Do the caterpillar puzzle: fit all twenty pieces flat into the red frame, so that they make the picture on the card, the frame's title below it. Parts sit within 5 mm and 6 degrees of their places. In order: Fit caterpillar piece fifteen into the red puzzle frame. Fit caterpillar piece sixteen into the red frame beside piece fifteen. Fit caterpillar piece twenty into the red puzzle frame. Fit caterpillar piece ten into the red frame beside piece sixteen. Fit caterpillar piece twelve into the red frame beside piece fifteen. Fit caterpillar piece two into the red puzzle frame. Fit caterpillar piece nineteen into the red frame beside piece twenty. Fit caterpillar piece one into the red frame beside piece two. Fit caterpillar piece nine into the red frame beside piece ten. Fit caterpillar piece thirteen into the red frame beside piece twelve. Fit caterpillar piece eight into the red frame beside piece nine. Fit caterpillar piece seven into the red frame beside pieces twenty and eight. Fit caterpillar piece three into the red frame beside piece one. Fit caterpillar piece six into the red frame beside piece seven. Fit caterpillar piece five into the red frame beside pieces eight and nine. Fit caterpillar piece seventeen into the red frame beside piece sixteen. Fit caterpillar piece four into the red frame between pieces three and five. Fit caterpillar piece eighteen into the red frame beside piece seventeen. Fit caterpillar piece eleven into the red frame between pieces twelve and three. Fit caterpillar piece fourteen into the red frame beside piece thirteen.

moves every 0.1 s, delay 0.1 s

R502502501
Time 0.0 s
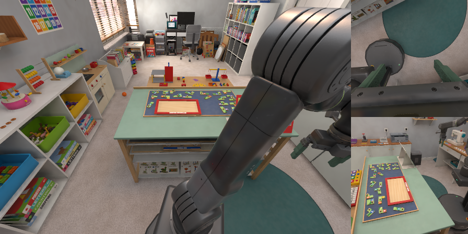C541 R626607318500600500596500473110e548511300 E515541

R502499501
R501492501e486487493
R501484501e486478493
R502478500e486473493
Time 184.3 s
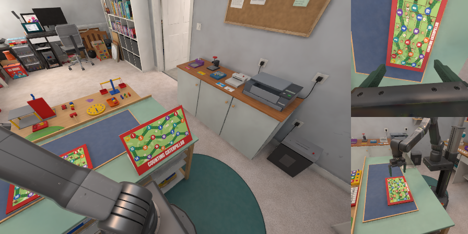C543 R313637328500600500580500440110e390539295 E462544

hold
hold
hold
hold
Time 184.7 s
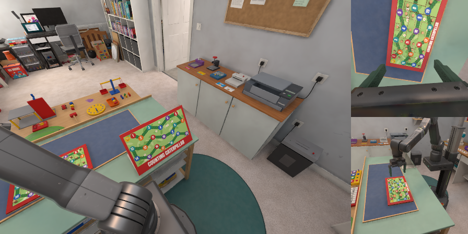C543 R313637328500600500580500440110e390539295 E462544

hold
hold
hold
hold
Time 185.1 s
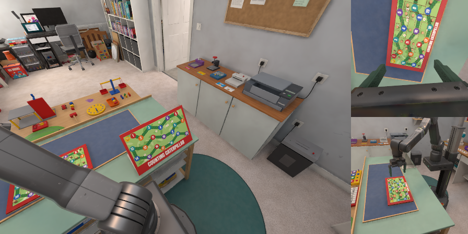C543 R313637328500600500580500440110e390539295 E462544

done
